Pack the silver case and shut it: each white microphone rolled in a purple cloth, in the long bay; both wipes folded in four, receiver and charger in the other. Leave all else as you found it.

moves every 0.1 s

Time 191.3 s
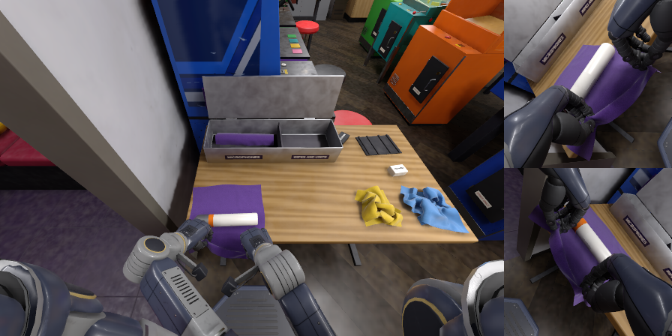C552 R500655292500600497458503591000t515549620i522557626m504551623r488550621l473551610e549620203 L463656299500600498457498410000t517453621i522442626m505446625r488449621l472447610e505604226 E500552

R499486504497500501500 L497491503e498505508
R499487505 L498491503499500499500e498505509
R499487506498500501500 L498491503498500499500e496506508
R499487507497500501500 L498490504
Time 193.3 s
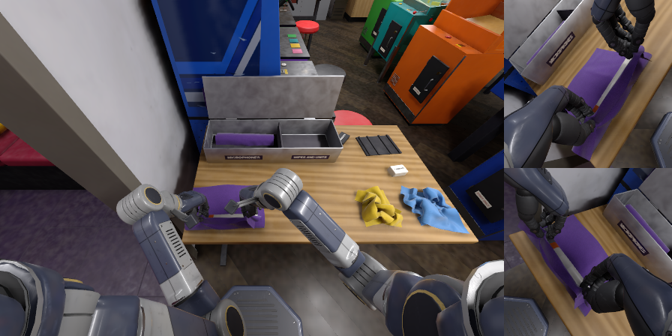C552 R499640315496597474457521588000t515550620i522557626m504551623r488549621l473551610e568627269 L460646315503599483456486411000t517453621i522442626m505446625r488449621l472447610e484624245 E500552

R500500513498499500500 L500499509498500500500e483509508
R499500513498499501500 L499502506497500500500e478510504
R499501511498500501500 L500513496496500500500e453517483
R500501507 L498516491496500501500e421520471
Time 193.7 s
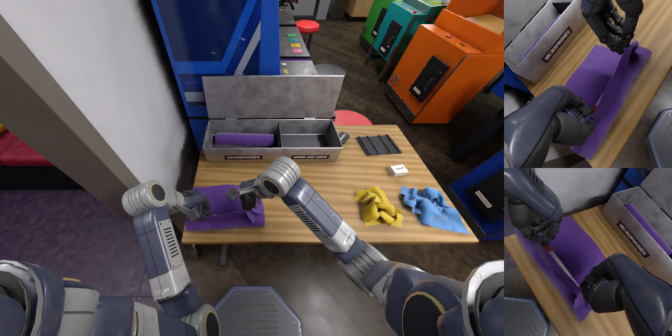C552 R498640320495596471456524586000t515550620i521557626m504551623r488549621l473551610e568625274 L460649316503598478456482412000t517453621i522442626m505446625r488449621l472447610e471629243 E500552

R499501505499500500500 L495504500499500501500e402513485
R499502507 L496492516502500499500m500504498e404501510
R500504512498500500500 L500491522e434494521
R501504514498500500500 L502496517500500499500
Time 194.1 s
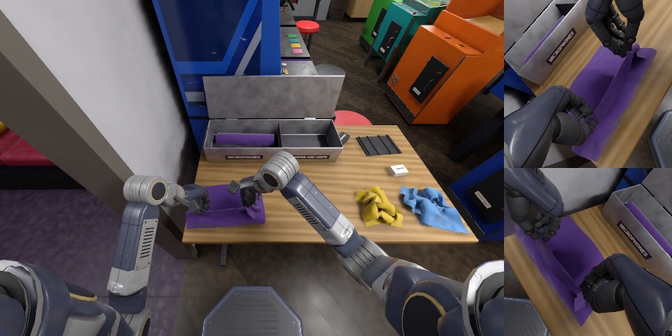C552 R499642324495595468456526586000t515550620i521557626m504551623r488549621l473551610e569624277 L460647321503598478456482412000t516454621i522442626m504446624r488449621l472447610e434631244 E500552

R501505512498500500500 L502500510499500499500
R501505510498499500500 L501500508499500499500
R500505511498499500500 L500501508499500500500
R499506511498500500500 L500503509499500500500
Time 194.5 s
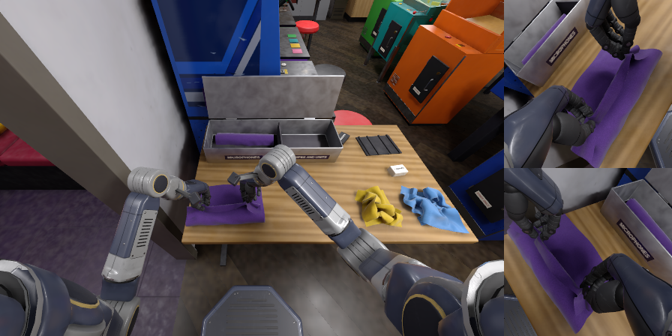C552 R498644330496594465455529584000t515550620i521557626m504551623r488549621l473551610e568622281 L460648325503597476456480413000t516454621i522442626m504446624r488449621l472447610e427629250 E500552

R500507512498500500500 L500504509498500500500
R500508511498500500500 L500503509e494496512
R500509510498500500500 L500503508499500500500e496497511
R501509509498500500500 L501504507499500500500e495496511
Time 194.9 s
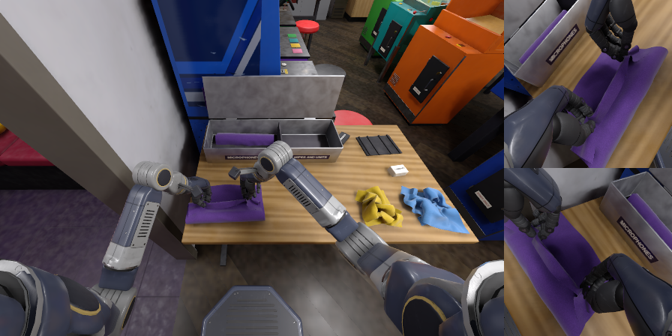C552 R498648334496592462455533583000t515550620i521557626m504551623r488549621l473551610e568620284 L460650329503596473456477413000t516454621i522442626m504446624r488449621l472447610e424628254 E500552

R501509509 L501504507e495496510
R500510508500500500500 L500504507500500500500e496497508
R500509507 L500505506e497497507
R501508505 L500505505e498498505
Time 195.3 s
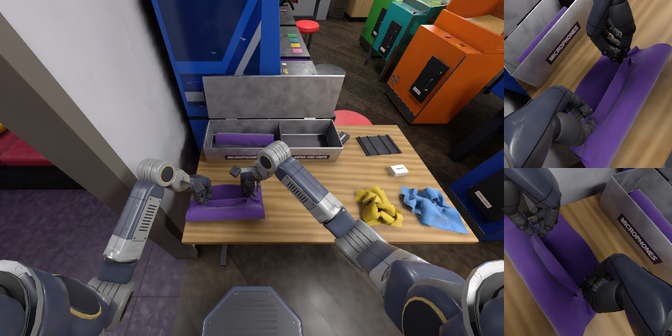C552 R498652338496592461454533583000t515550620i521556626m504551623r488549621l473551610e567619285 L460652332503596472456476414000t516454621i522442626m504446624r488449621l472447610e422626257 E500552

R501506504500500500500 L501503503e500499504
R501505502 L501502502e500499503
Le500499502
R500500499 L500500499
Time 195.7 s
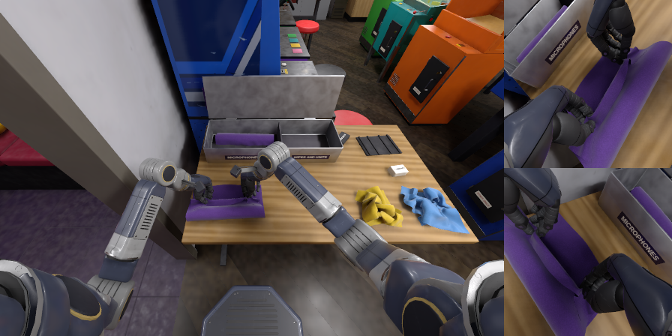C552 R498654339497592461454534582000t515550620i521556626m504551623r488549621l473551610e567619286 L460653333503596473456477413000t516454621i522442626m504446624r488449621l472447610e422626258 E500552

hold
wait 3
Rt503511495i499486494m500499499r500502501l500501500 Lt501486494i498513495m500503498r500499500l500499500
Rt501498500i499495497m500505501r499508501l499507500 Lt500499499i499505498m500497500r499493501l500494500
Rt500484503i499505499m500512502r500509500l499513500 Lt499513502i499496499m500491500r500489500l499487500
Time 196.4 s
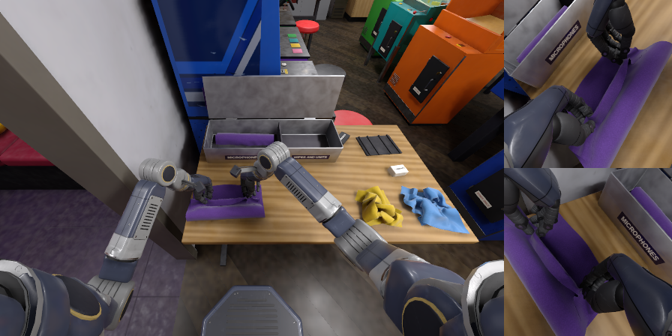C552 R498654339496592461454533582000t515550620i522557626m504552623r488552622l472553610e567619286 L460653333503596473456477413000t516454621i521442626m504446624r488447622l473445610e422626258 E500552

Rt500479504i499508499r500513500l500513500 Lt499518503i500493500m500489501r500492499l500491500
Rt501478504i500509500m500510501r500511500l501509500 Lt499519503i500491500m500491501r500492500l501494500
Rt500490501i500506500l501505500 Lt500509502i500495501m500496501r500494500l500496500
Rt500497500i500502500 Lt500503500
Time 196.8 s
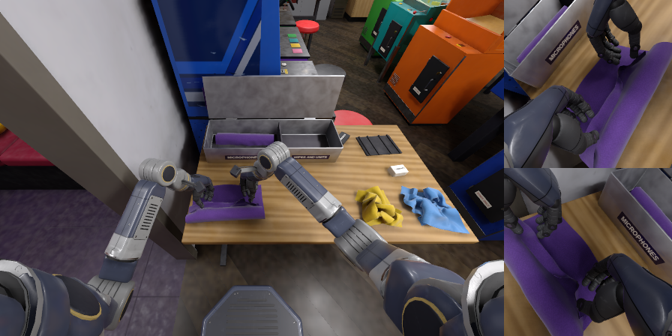C552 R498654339496592461454533583023t515527624i521566625m504565625r487565622l473567610e567619286 L460653333503596473456477413023t515473625i521434625m504435625r487436621l473435610e422626258 E500552

Rt500501500 Lr500498500
Ri500499500 Lt500499500
hold
hold
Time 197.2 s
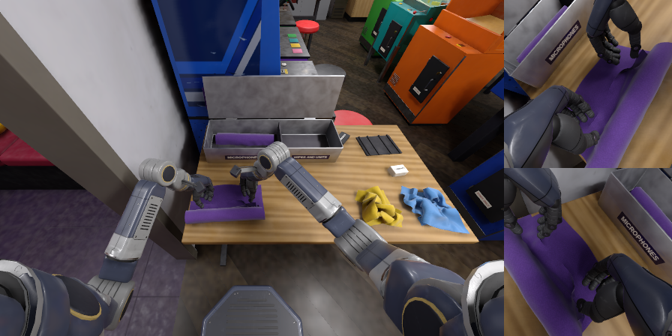C552 R498654339496592461454533582023t515528624i521565625m504566625r487566622l473568610e567619286 L460653333503596473456477413023t515472625i521434626m504434626r487434621l472432610e422626258 E500552

hold
hold
hold
L501499498
hold
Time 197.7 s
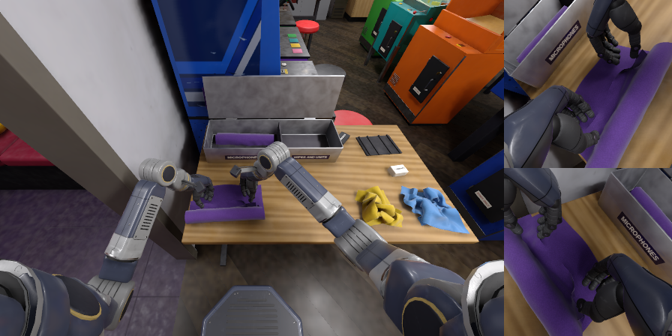C552 R498654339496592461454533582022t515528624i521565625m504566625r487566622l473568610e567619286 L460653333503596473456477413023t515472625i521434626m504434626r487434621l472432610e422626258 E500552

hold
hold
R501494501501500500500 L500494501
R501487503502500501500 L500488503501500500500
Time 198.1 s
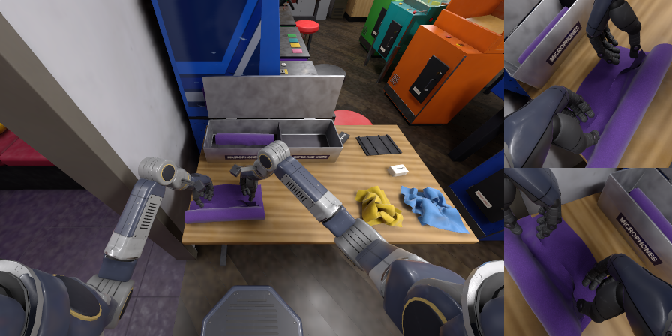C552 R498653340496592461454533583022t515528624i521565625m504566625r487566622l473568610e567619286 L460652333503596473456477413023t515472625i521434626m504434626r487434621l472432610e421626258 E500552

R501482504504501502500 L500482504503500500500
R502480501506503502500 L499477506504499500500
R502481494508505501500 L496476507506497499500
R502483488510507500500 L494476507507495499500
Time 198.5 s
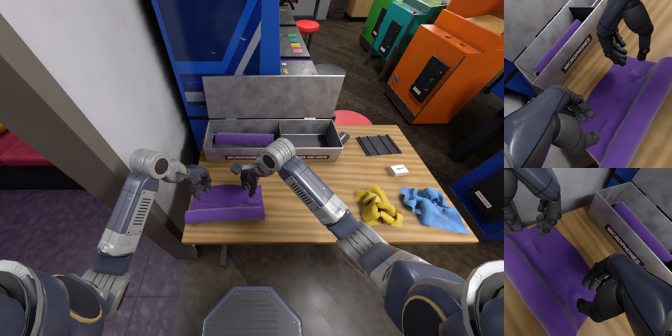C552 R499644339492596472459523588022t515528624i521565625m504566625r487566622l473568610e568619284 L459642337505598480458484411023t515472625i521434626m504434626r487434621l472432610e419624261 E500552

R502486483511508500500 L492477507507495500500
R501489480511508500500e502511478 L491478509508495500500
R500494479511508499500 L491478510508495500500
R500498479511508499500 L492478510508494501500
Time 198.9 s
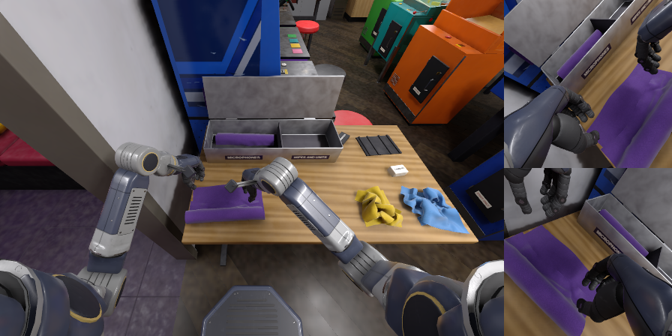C552 R499641332490599490470507595022t515528624i521565625m504566625r487566622l473568610e568625274 L455632342505600492466494406023t515472625i521434626m504434626r487434621l472432610e417623263 E500552

R499500479511507499500 L493478510507494502500
R499500478511507499500 L493479509507495502500
R498500479510507499500 L493481509507496502500
R498500481509506499500 L494484508507496502500
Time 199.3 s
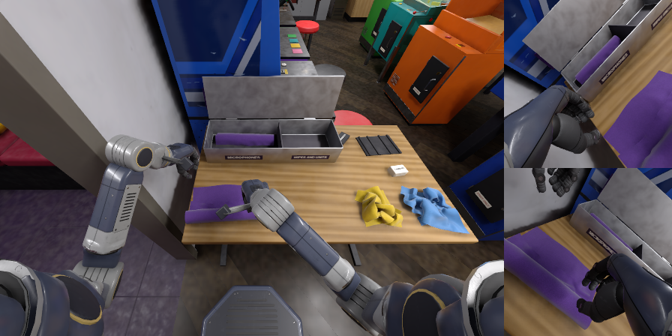C552 R498641324491599506481492598022t515528624i521565625m504566625r487566622l473568610e565631258 L451624347503600503473503404023t515472625i521434626m504434626r487434621l472432610e415621266 E500552

R498500486507504499500 L496487506505497501500e494496504
R499499490505503499500 L497491504503498501500
R500499495
hold
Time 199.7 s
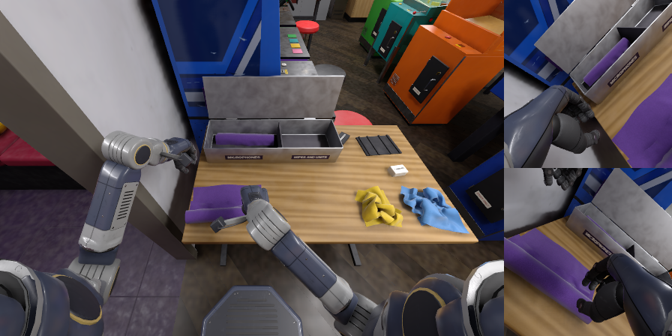C552 R498640321492599513484486598022t515528624i521565625m504566625r487566622l473568610e561632248 L450621349501600507475507403023t515472625i521434626m504434626r487434621l472432610e414620267 E500552

hold
R501500499
Rt508489500i500507500m500507500r500506500l500508500
Rt508476500i500510501r501509501l501508500
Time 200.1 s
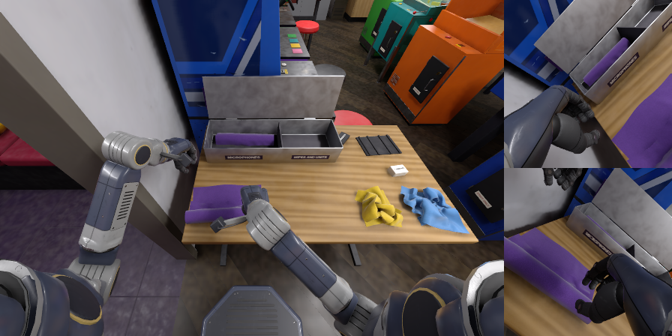C552 R498641321493599513484486598032t519522625i521569625m504569625r487569622l473572610e561632248 L450621349501600507475507403023t515472625i521434626m504434626r487434621l472432610e414620267 E500552

Rt507478502i499511502m501511503r501511502l501510500
Rt507480500i500511501m501511502r501511501l502510499
Rt507482498i501511500m501511502r499511501l500510499
Rt507481495i502511500m500511501r499511500l498509499
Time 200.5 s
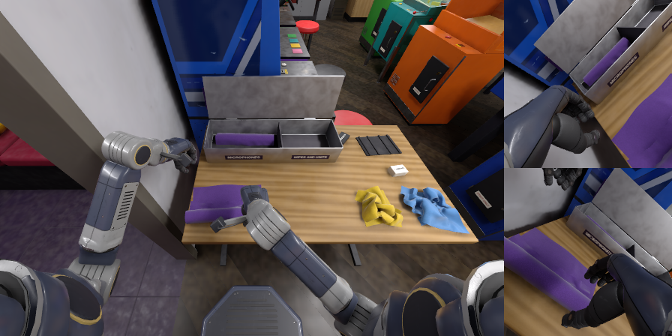C552 R498641321493599513484486598073t529495624i521583626m505583628r488584624l474585609e561632248 L450621349501600507475507403023t515472625i521434626m504434626r487434621l472432610e414620267 E500552

Rt507483495i501511500m500511501r499511500l497509498
Rt507485494i501511499m500511500r499511499l497509498
Rt507488494i501511498m500511499r499511499l497509497
Rt509493495i501511498m500511499r499511498l497509497
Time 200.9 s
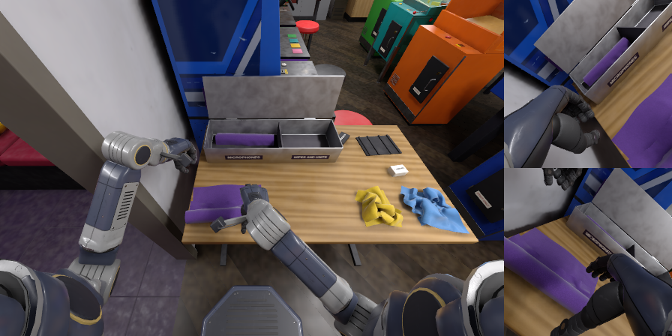C552 R498641321493599513484486598096t536478618i522596626m505595628r487596623l471595607e561632248 L450621349501600507475507403023t515472625i521434626m504434626r487434621l472432610e414620267 E500552

Rt508496496i501511497m500511498r499511498l498507497
Rt508499497i501511496m500511498r499511497l499505497
Rt507500498i501511496m500511498r499511497l499503498
Rt504500499i501510496m500511497r499511496
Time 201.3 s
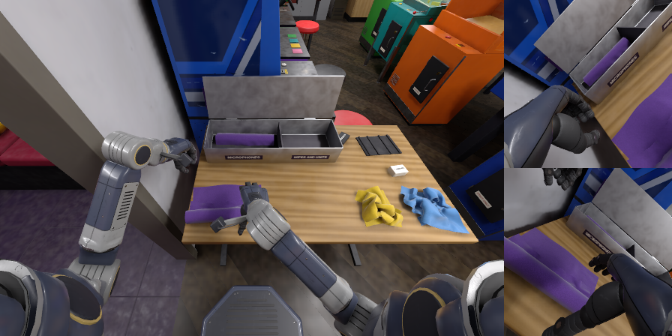C552 R498641321493599513484486598096t548474613i524612621m505611626r485612619l469600605e561632248 L450621349501600507475507403023t515472625i521434626m504434626r487434621l472432610e414620267 E500552

R498500497502500500500t503500499i501510495m500511496r499511495l499503498
R495500494503501500500t504500499i501510495m500511496r499510495l499503498
R491501491504502500500t505500499i500510495m500511496r499510494
R489503489505502500500t506500498i500509494m500511495r499510494
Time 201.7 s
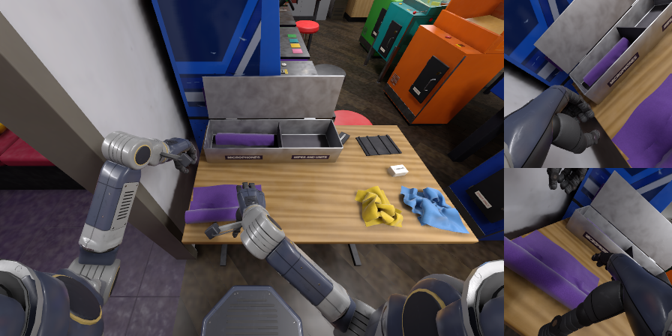C552 R495641319493598518486482597096t553477613i525625614m505626621r484626613l469600605e560633246 L450621349501600507475507403023t515472625i521434626m504434626r487434621l472432610e414620267 E500552

R488504489506502500500t509500496i500505496m500511494r499510494
R489504489506503499500t509498495i501504497m500510494r499509493
R489505490506503499500t508500496i501507494m500509494r499509492
R490506491506502500500t507500497i501506495m500507496r499509492
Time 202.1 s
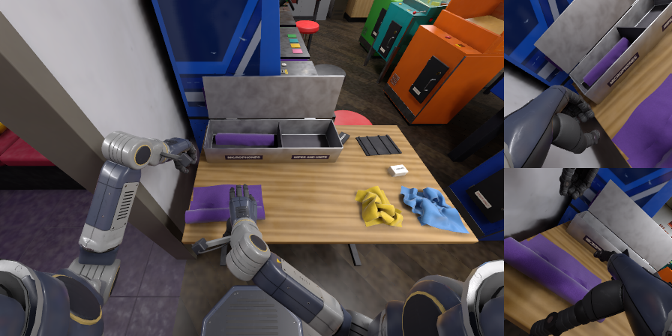C552 R489643315495596527490473596096t563475608i525632608m505638613r483638604l469600605e558633240 L450621349501600507475507403023t515472625i521434626m504434626r487434621l472432610e414620267 E500552

R491507491505502500500t507501497i500505495m500505497r500505495e493498479
R491507490505502500500t507501497i501506494m500504498r500504497e495498484
R491507491505501500500t509499494i501506494m500504498r500503497
R492509492505501500500t510500493m500503498
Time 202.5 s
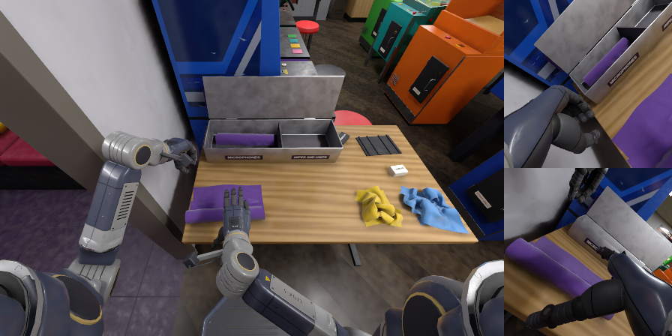C552 R485646312496594534492466594096t574480605i526640601m505645610r483644598l469600605e556632233 L450621349501600507475507403023t515472625i521434626m504434626r487434621l472432610e414620267 E500552

R493511493504501500500t510499492m500504497
R492512492504500500500t509500493m500504497
R492513492504500500500t507501495
R493514492504501500500t507501494
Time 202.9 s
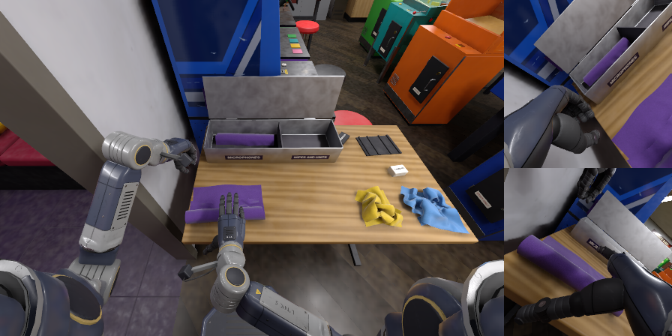C552 R482652309496592540493460591096t585482597i527641600m505649606r483645598l469601605e556632230 L450621349501600507475507403023t515472625i521434626m504434626r487434621l472432610e414620267 E500552

R494515493504501500500t508501492m500501499 L501499499
R494516494504501500500t508501492
R495516495504501500500
R496514495503501500500t504501496
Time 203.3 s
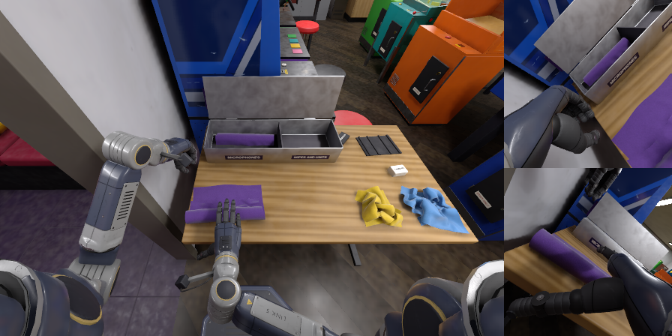C552 R479659307497589545494455589096t594483588i527641600m505650606r483645598l469601604e556632231 L450621349501600507475507403023t515472625i521434626m504434626r487434621l472432610e414620267 E500552

R497511496502500500500t504501496
R499507497502500500500t504501496
R500503498t504502495
Rt506503494
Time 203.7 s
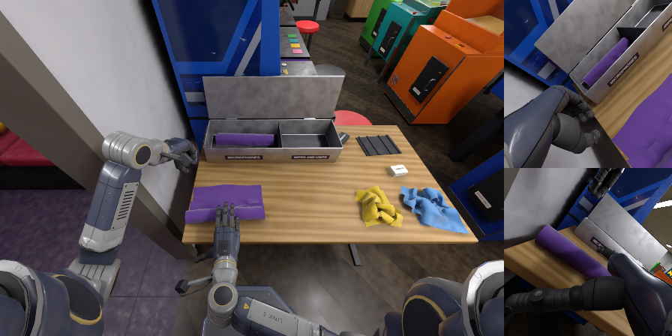C552 R478662306497588547494453588096t599485583i527641600m505650606r483645598l469601604e556632232 L450621349501600507475507403023t515472625i521434626m504434626r487434621l472432610e414620267 E500552

Rt506503494l499503498
Rt504502495
Rt504502494l502504497
Rt506501490l501504498
